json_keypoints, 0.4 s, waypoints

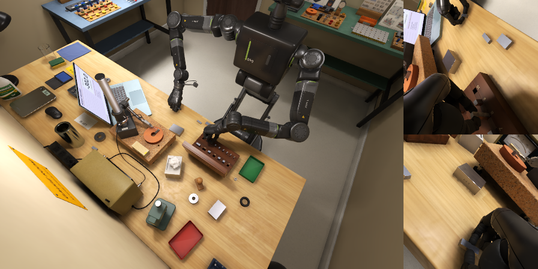R 376 -319 756, 6 2 -100, 95 30 6, 1, tips 17 34 106, 18 56 108, 6 43 74, -10 40 66, -21 39 60. L 467 2 819, 31 11 -94, -1 99 11, 0, tips 15 -36 124, 16 -55 126, 7 -44 66, -10 -41 59, -21 -40 54. Base. Camera 943 254 1712, -45 -30 -84, -60 80 4
{"right": {"points": [368.6, -321.4, 876.0, 366.0, -322.3, 755.6, 385.8, -316.1, 756.9], "thumb": [17.3, 33.9, 106.4], "index": [18.5, 56.1, 108.4], "middle": [6.1, 43.2, 74.3], "ring": [-10.1, 40.5, 65.9], "little": [-21.1, 39.0, 59.7]}, "left": {"points": [430.2, -11.2, 932.0, 467.3, 12.1, 819.9, 467.6, -7.7, 817.6], "thumb": [15.1, -35.8, 124.1], "index": [16.2, -54.7, 126.0], "middle": [6.7, -43.8, 66.1], "ring": [-9.6, -41.2, 59.4], "little": [-21.1, -40.5, 54.0]}, "base": [0.0, 0.0, 0.000]}

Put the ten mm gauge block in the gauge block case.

{"right": {"points": [367.8, -321.4, 876.9, 365.3, -322.3, 756.5, 384.5, -316.2, 757.8], "thumb": [18.5, 38.8, 103.6], "index": [19.8, 51.1, 104.6], "middle": [6.1, 43.3, 69.9], "ring": [-10.1, 40.4, 61.6], "little": [-20.3, 39.0, 55.4]}, "left": {"points": [412.7, 8.0, 926.3, 463.4, 17.6, 817.6, 464.1, -2.4, 817.9], "thumb": [16.9, -41.0, 123.0], "index": [17.2, -48.5, 124.1], "middle": [6.8, -44.5, 66.2], "ring": [-9.7, -41.4, 59.3], "little": [-20.8, -40.5, 53.9]}, "base": [0.2, 0.1, 0.000]}
